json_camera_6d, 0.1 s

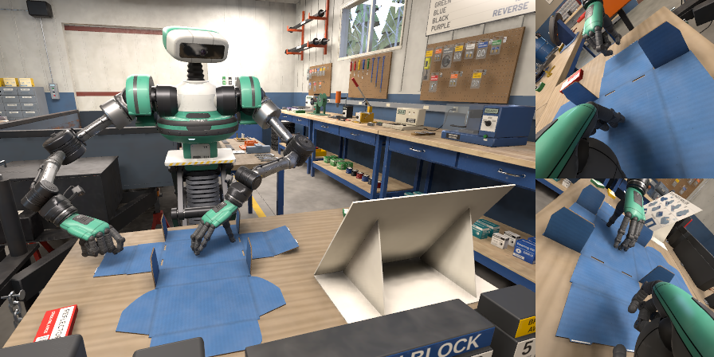R -437 211 792, 15 95 28, 98 -12 -13, 28, tips 16 17 107, 16 77 107, 6 44 74, -10 40 66, -21 39 60. L -160 194 875, -3 97 26, 86 -11 50, 96, tips 15 13 123, 21 -104 125, 4 -105 125, -12 -107 121, -28 -102 103. Base. Camera 1252, 0 -96 -29
{"right": {"position": [-0.437, 0.211, 0.792], "rotation": [0.085, -0.298, 0.951, 0.985, -0.121, -0.126], "gripper": 0.028, "thumb": [0.016, 0.017, 0.107], "index": [0.016, 0.077, 0.107], "middle": [0.006, 0.044, 0.074], "ring": [-0.010, 0.040, 0.066], "little": [-0.021, 0.039, 0.060]}, "left": {"position": [-0.160, 0.194, 0.875], "rotation": [-0.509, -0.237, 0.827, 0.860, -0.110, 0.498], "gripper": 0.096, "thumb": [0.015, 0.013, 0.123], "index": [0.021, -0.104, 0.125], "middle": [0.004, -0.105, 0.125], "ring": [-0.012, -0.107, 0.121], "little": [-0.028, -0.102, 0.103]}, "base": [0.000, 0.000, 0.000]}

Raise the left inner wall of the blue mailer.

{"right": {"position": [-0.438, 0.217, 0.793], "rotation": [0.085, -0.300, 0.950, 0.985, -0.121, -0.126], "gripper": 0.029, "thumb": [0.016, 0.017, 0.107], "index": [0.015, 0.078, 0.107], "middle": [0.006, 0.044, 0.074], "ring": [-0.010, 0.040, 0.067], "little": [-0.021, 0.039, 0.060]}, "left": {"position": [-0.159, 0.206, 0.880], "rotation": [-0.509, -0.249, 0.824, 0.861, -0.140, 0.489], "gripper": 0.096, "thumb": [0.015, 0.010, 0.124], "index": [0.021, -0.106, 0.125], "middle": [0.003, -0.110, 0.126], "ring": [-0.012, -0.107, 0.121], "little": [-0.028, -0.105, 0.102]}, "base": [0.000, 0.000, 0.000]}
